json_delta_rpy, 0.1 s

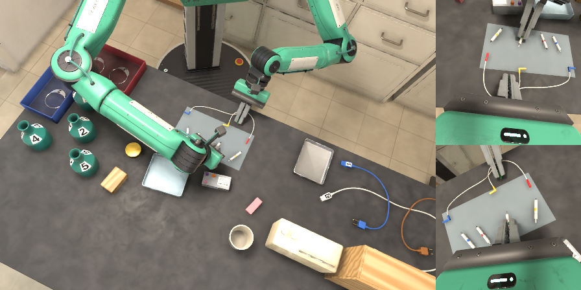R 610 -92 18, -36 44 -82, 78 63 0, 6. L 523 8 20, 50 -40 -77, -63 -78 0, 4. Camera 959 -210 962, -35 13 -93, 18 98 7

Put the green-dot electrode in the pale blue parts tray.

{"right": {"grip": 0.00}, "left": {"grip": 0.00}}
